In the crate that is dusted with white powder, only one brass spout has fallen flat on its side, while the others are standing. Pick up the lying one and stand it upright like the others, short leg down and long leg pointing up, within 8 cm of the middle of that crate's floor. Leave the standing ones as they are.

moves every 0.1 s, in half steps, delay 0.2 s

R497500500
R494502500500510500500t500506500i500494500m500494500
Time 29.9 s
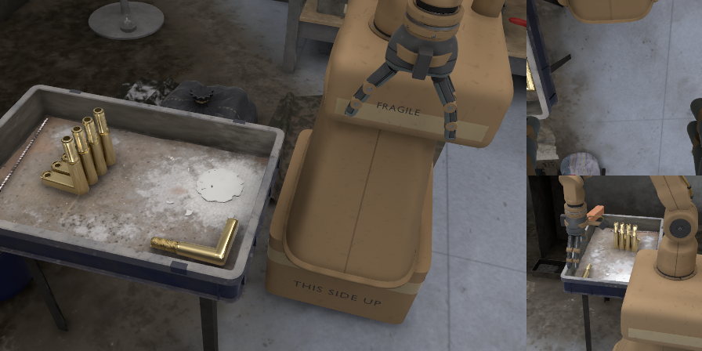C545 R544599375500600500597500475106t500437622i510562623m490562623e555514420

R486506499499526498500t500512500i500489500m500489500
R475510498499546498500i500489500m500489500
R466512497499562498500t500510499i500490499m500490499
R465514499499570498500t500507499i500490499m500490499
R463516500499572498500t500506500i500489500m500489500
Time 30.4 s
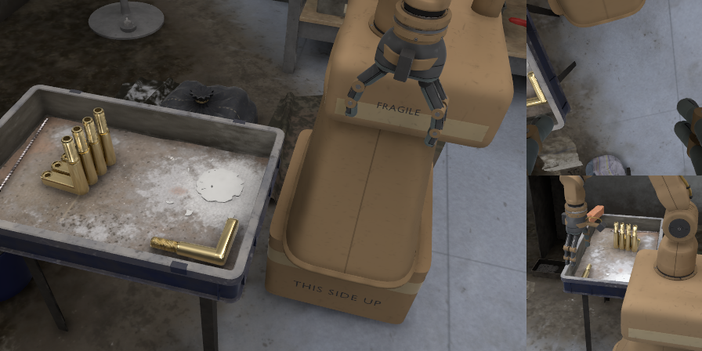C545 R541601375500600499588499452089t500448623i510551624m490551624e553515419

R462514499499572498500t500505500i500488500m500488500
R463514497500572497500t500506500i500488500m500488500
R463514497499572496500t500507500i500489500m500489500
R465516499497572497500t500508500i500495500m500495500
R463516497499572498500t500509500i500496500m500496500
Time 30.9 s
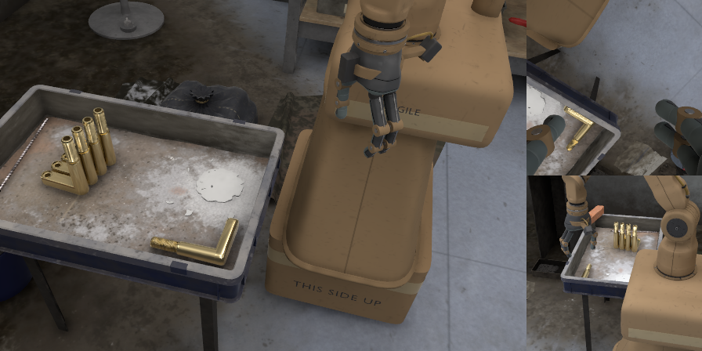C545 R531605375502600498537497407064t500457622i510535623m490535623e548517416

R463514497500572497500t500509500
R463514500502572496500t500501500i500496500m500496500
R463514500502570496500t500513498i500487498m500487498
R463514497500570497500t500503500i500498500m500498500
R463516497500572497500t500514498i500493499m500493499
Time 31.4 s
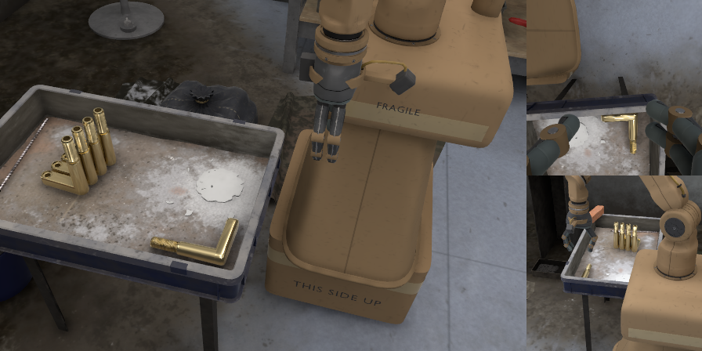C545 R522608374504600496476497403049t500467622i510530623m490530623e542520414

R465516499500572494500t500497501i500506501m500506501
R465514499500572494500
R463514497502572496500
R463514497502572496500t500497500
R462514499500572494500
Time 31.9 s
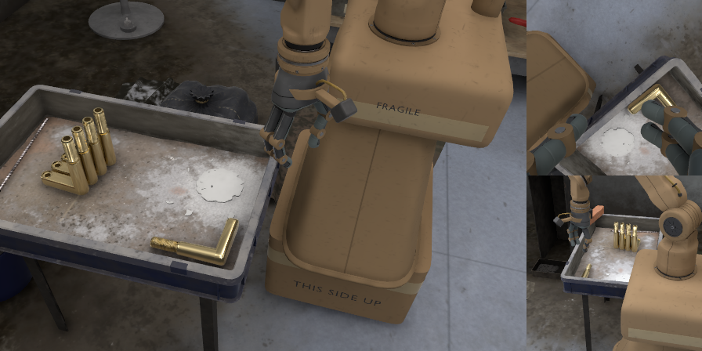C545 R512613374505600494416501446042t500471622i510528623m490528623e536525412

R463516500500570494500i500501500m500501500
R465516499503570495500
R463514497503572495500
R463514497502572493500
R465514499502572493500
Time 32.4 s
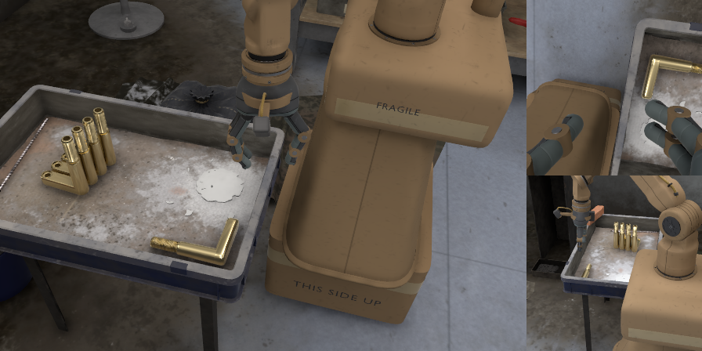C545 R502617374506599492401507511046t500470622i510529623m490529623e529530410

R465516499503572492500
R463516497503570492500
R465514499505570493500
R465514499505572493500
R463516497503572492500
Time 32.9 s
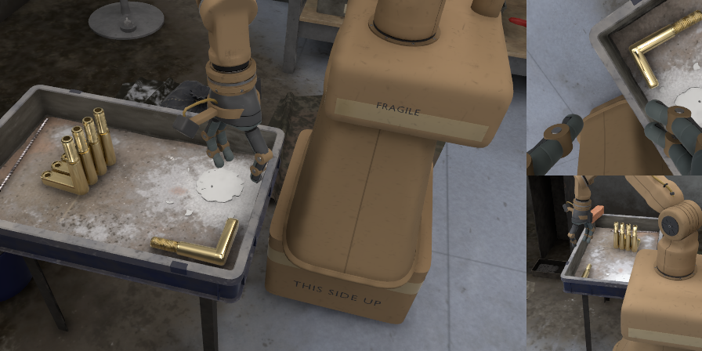C545 R492621373508599490431513571046t500470622i510529623m490529623e523538409

R463516497503572492500
R465514499503572492500
R465514499503570492500
R469514498505562493500
R475510498503550495500
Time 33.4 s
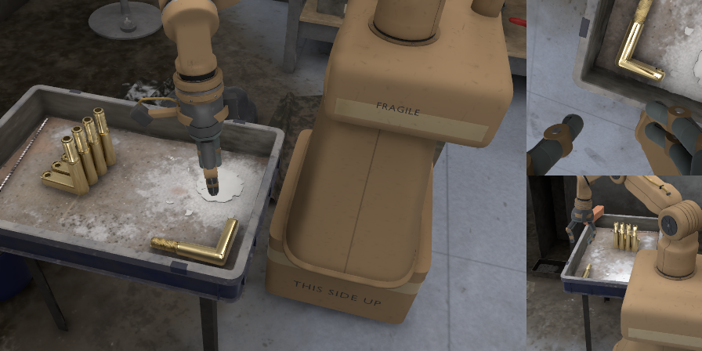C545 R483625373510599488493513599046t500470622i510529623m490529623e517548409

R483506499502530496500
R492504499502512499500
hold
hold
hold
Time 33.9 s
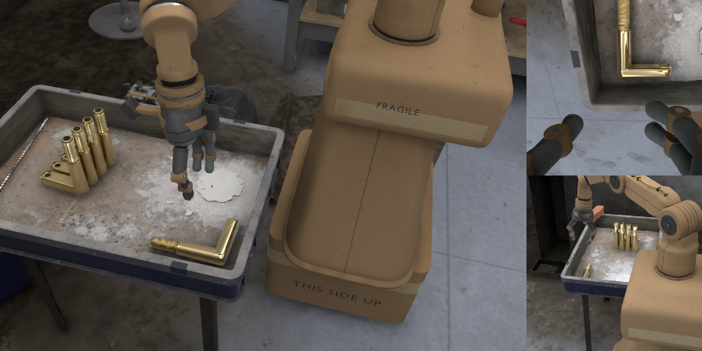C545 R478627373510599487524510596046t500470622i510529623m490529623e514556410

R500502500
R500514500e500512500
R500528500e500528500
R500540500e500540500
R500550500e500548500
R499554498e500550500
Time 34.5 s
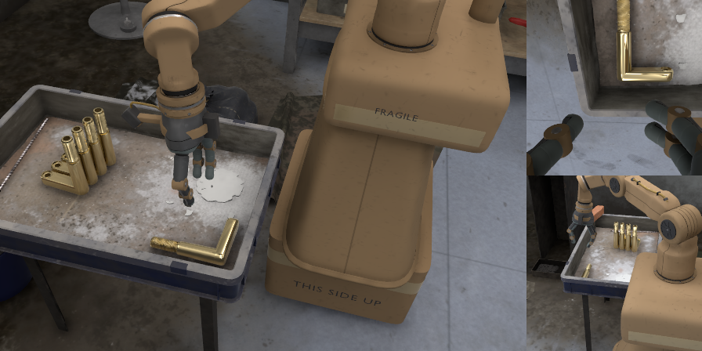C545 R478632373509599487524510597046t500470622i510529623m490529623e514559410

R499544498e500542500
R500534500e500534500
R500536500e501536502
R500538500e500538500
R500538500e500538500
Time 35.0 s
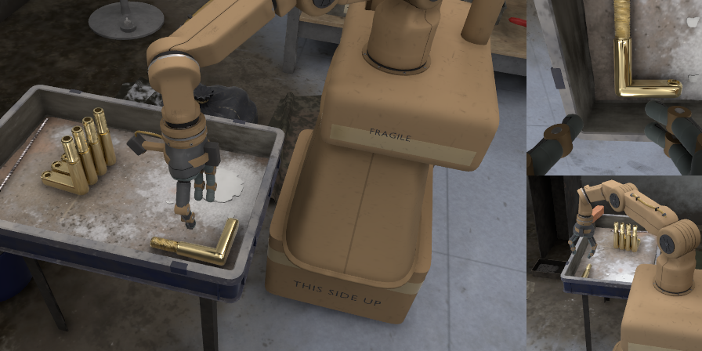C545 R478643373509599487524510597046t500470622i510529623m490529623e514571409

R500540500e500538500
R500536500e500536500
R500534500e500536500
R500536500e500538500
R500530500e501534502
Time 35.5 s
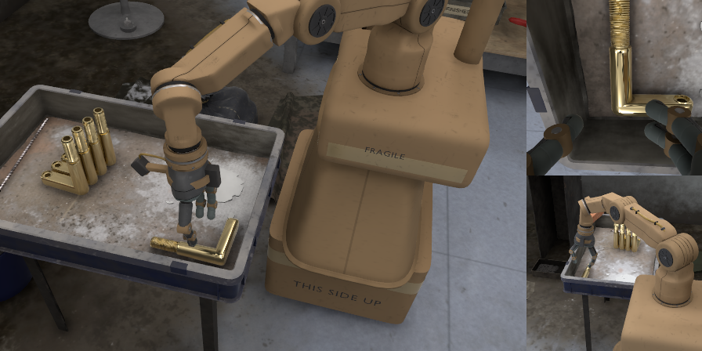C545 R478654373509599487524510597046t500470622i510529623m490529623e514582409

R500516500
hold
R499502498
hold
R500502500
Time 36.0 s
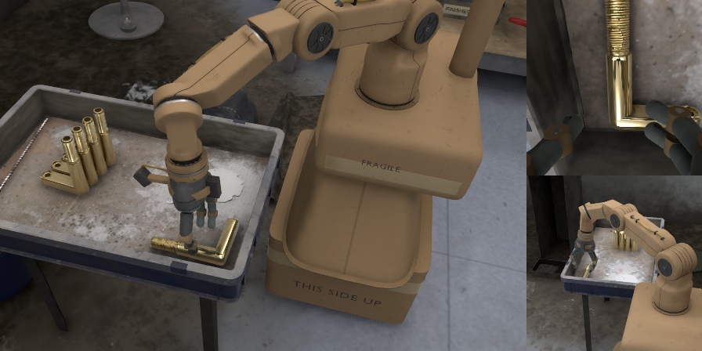C545 R478659373509599487524510597046t500470622i510529623m490529623e514588410

hold
R500510500t500502500i500499500m500499500
R500526503t500509499i500493499m500493499
R500538503t500502500i500498500m500498500
R500540503t500507499i500495499m500495499
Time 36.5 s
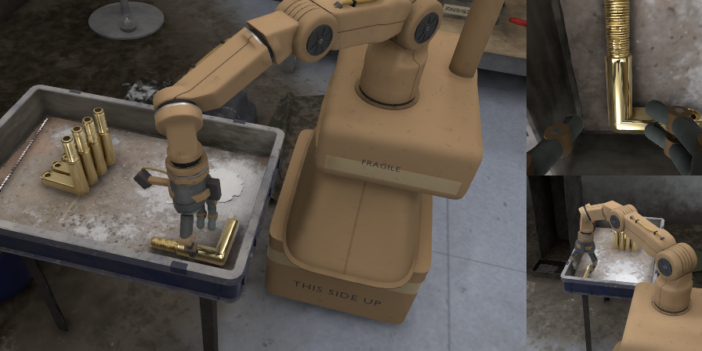C545 R478661373509599487524510597045t500470622i510529623m490529623e514589410

R500534500t500499500i500499500m500499500
R500526500
R500520500
R500514500
R500508500
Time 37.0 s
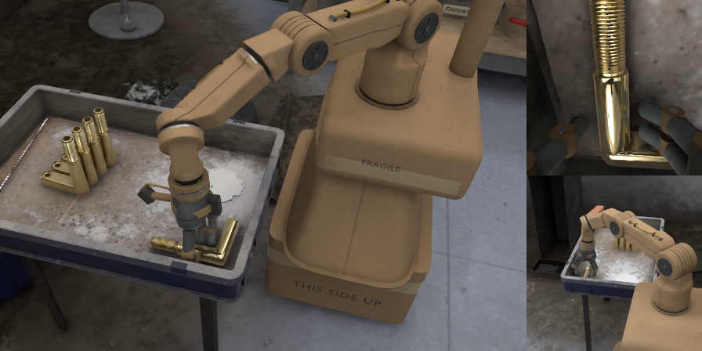C545 R478670373510599487524510597036t500474622i510525623m490525623e513595409

hold
Ri500501501
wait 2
Rt500504500i500497501m500496500
hold
Rt500504500i500496501m500496500
Rt500504500m500496500
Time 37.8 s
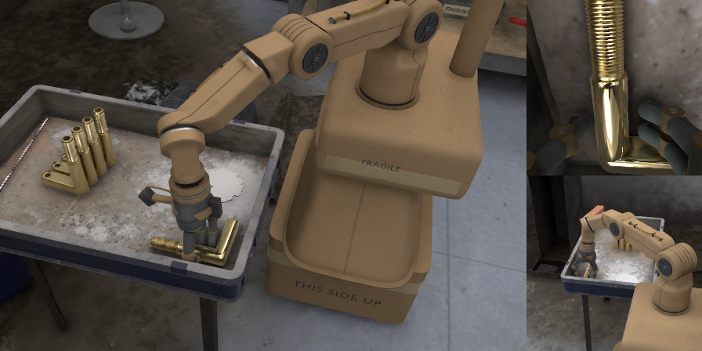C545 R478671373509599488524510597034t500475622i510524622m490523623e513596409

Rt500504500i500496500m500496500
Rt500504500i500495500m500496500
Rt500499500m500496500
Rm500496500
Ri500496500m500496500
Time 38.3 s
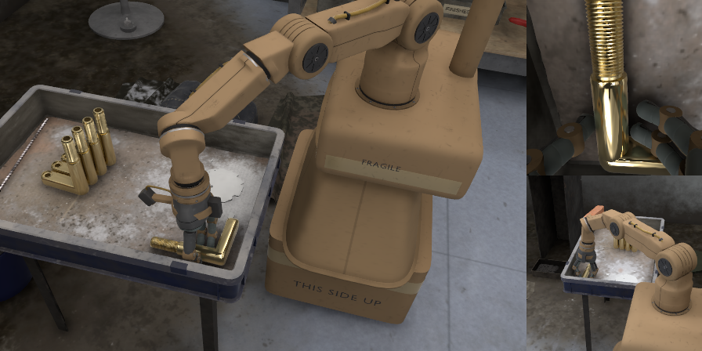C545 R478671373509599488524510597026t500480622i510522623m490518623e513596409

Rm500496500
Ri500496500m500501500
Rm500501500
Ri500496500
hold
Ri500496500
Ri500496501
hold
Ri500496501
Ri500495500
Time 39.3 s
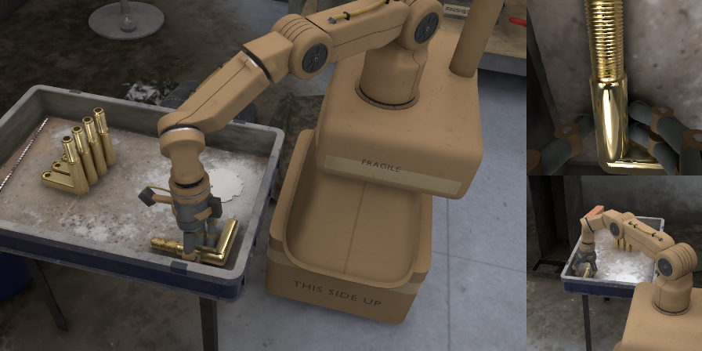C545 R478671373509599488524510597024t500478622i510517623m490516623e513596409

Ri500495500
Ri500497500
Rt500512497i500491497m500490497
Rt500524490i500482492m500481492
Rt500532483i500474487m500475488
Rt500530483m500476488
R499500498t500530483i500474487m500475487
R499492498
R500482500499498498500t500527486i500476489m500476489
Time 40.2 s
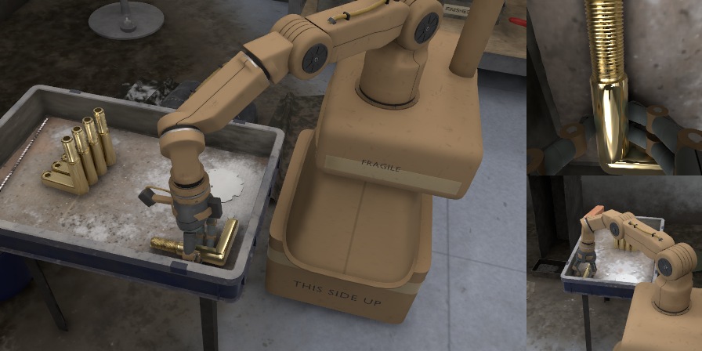C545 R478671373509599488524510597018t500482621i510514622m490514622e513596409

R498474501496494501500t500522490i500480492m500480492
R494468505491488505500t500525487i500477489m500478490
R491464511487484509500t500528485i500475488m500475488
R485466516483480514500t500529483i500474486m500474486
R480470520480478517500t500529484
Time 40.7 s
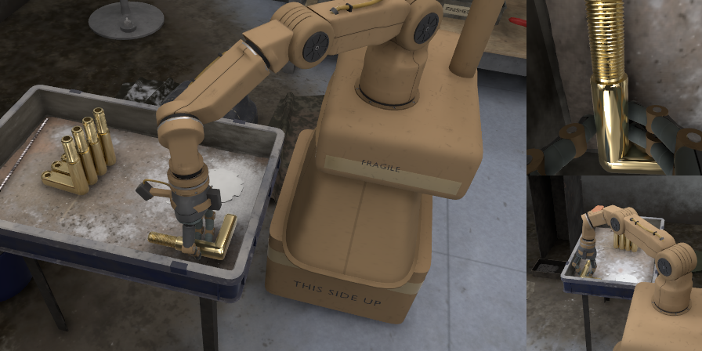C545 R477666374508598484519514597018t500482621i510514623m490514623e513590410

R480472523480478520500
R477474525480480523500
R475478527480484523500
R473482526481486524500
R473486526484490524500
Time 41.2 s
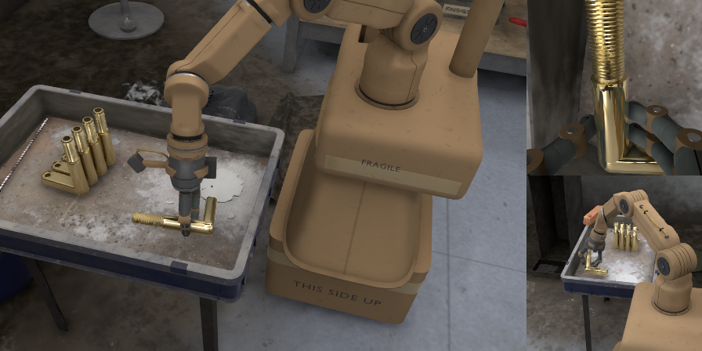C545 R472658379496594467496533594018t500482621i510514623m490514623e513576418

R474488525486492523500
R477490522487494525500
R479492521488498523500
R480494520491500521500
R482496518494500521500
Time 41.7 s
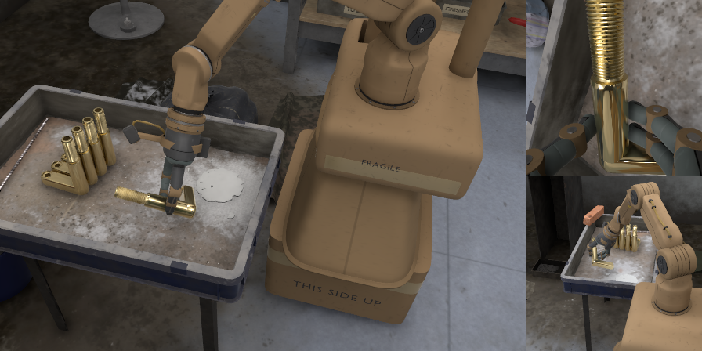C545 R464655385479585452479544587018t500482621i510514623m490514623e513570426

R483496517494500521500
R483496517494502521500
R482498516497502521500
R482500516497502521500
R483500517498504523500
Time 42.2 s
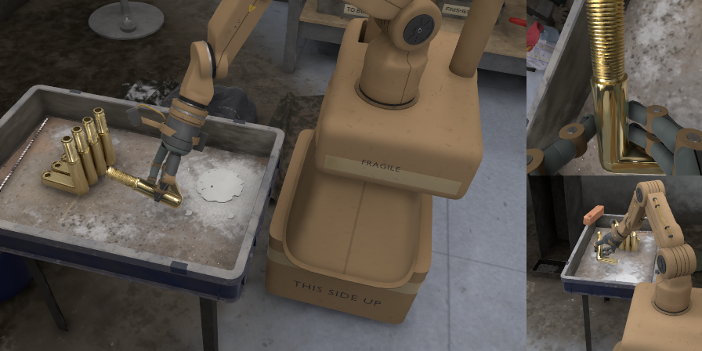C545 R459653390463576446470546584018t500482621i510514623m490514623e512569430

R482500518498506525500
R479500518499506527500
R477502520501506528500
R477504520502506533500
R476506521503508534500
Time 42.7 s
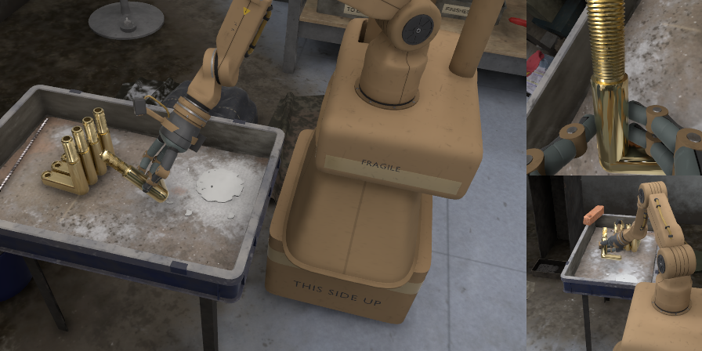C545 R453653395445564446464540584018t500482621i510514623m490514623e511571432

R476508521504508536500
R480510520507508536500
R482512518507508536500
R482516516506508534500
R483518514509508535500
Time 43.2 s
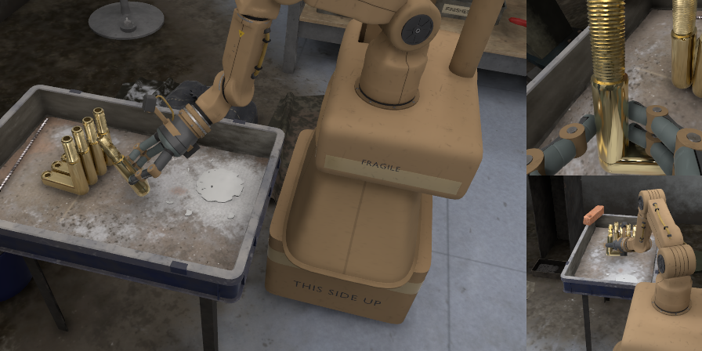C545 R447655401424545452460525588018t500482621i510514623m490514623e507579432

R486518512509506532500
R491518508509506529500
R494518505508506522500
R497518503509504513500
R500514500507502508500
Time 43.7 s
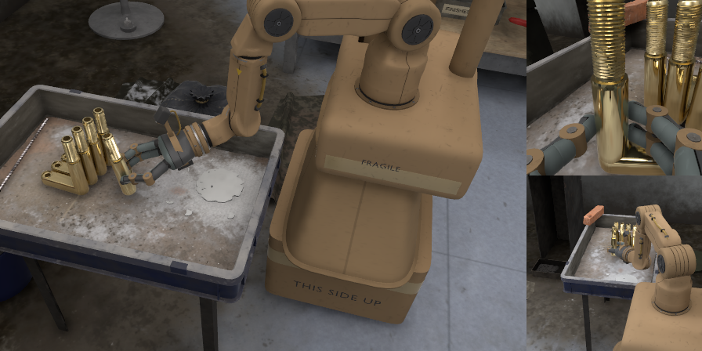C545 R442660405411522460461506592018t500482621i510514623m490514623e504595430

hold
hold
R500500500
hold
R500502500
R500504500498500504500
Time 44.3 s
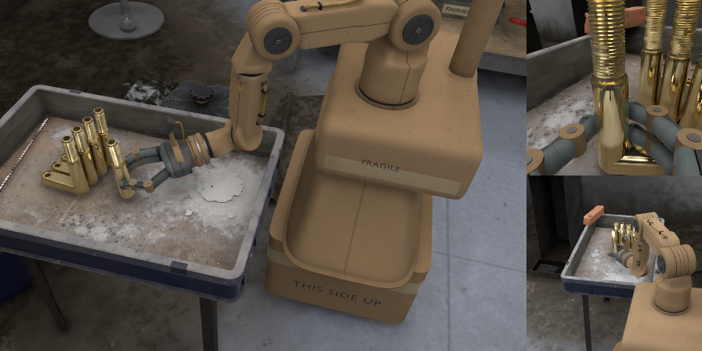C545 R442662406409518463462500593017t500482621i510514623m490514623e504600429

R500508500498500507500
R500508500500500506500
R502508499498500504500
R502508499
R500506500
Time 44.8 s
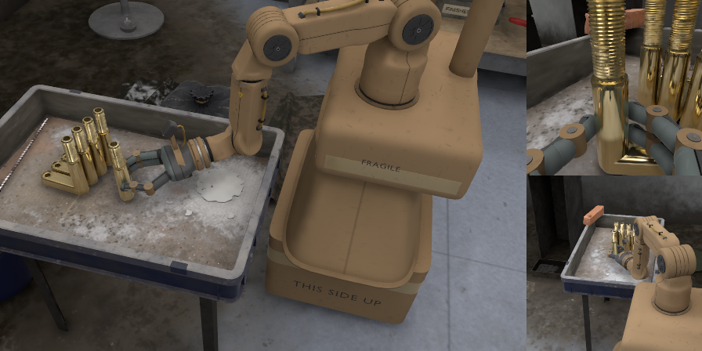C545 R442664406408514463462499593017t500482621i510514623m490514623e504604429

R500500500
hold
R499500498
hold
hold
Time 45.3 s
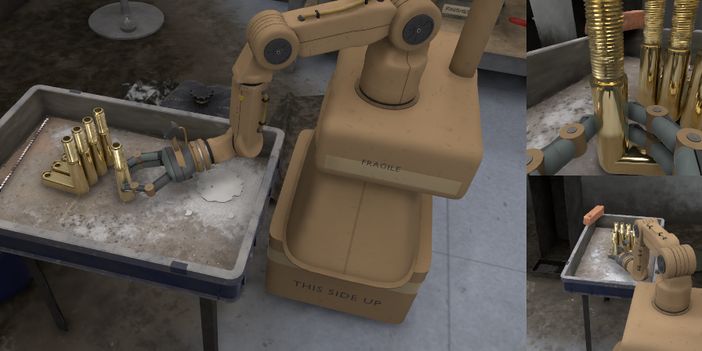C545 R442664406408513463462500593017t500482621i510513623m490514623e504605429

hold
Rt500522490i500479491m500480491
Rt500508498i500493498m500493498
Rt500499500i500501500m500501500
Rt500499500i500501500m500501500
Rt500499500i500502500m500502500
Rt500498500i500502500m500502500
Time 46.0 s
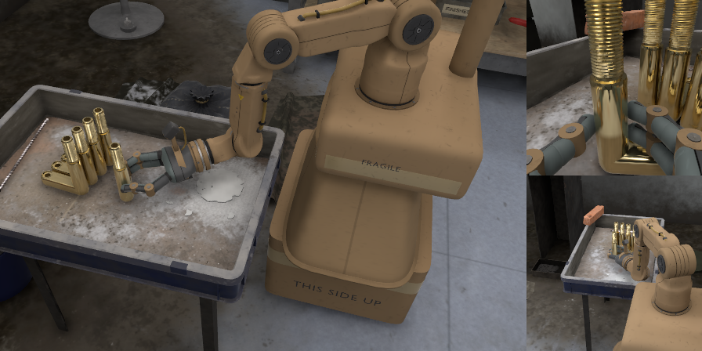C545 R442664406408513463462500593020t500481622i510514623m490515623e504605429

Rt500494500i500507500m500507500
Rt500487500i500514500m500513500
Ri500514500m500513500
Rt500493501m500510500
hold
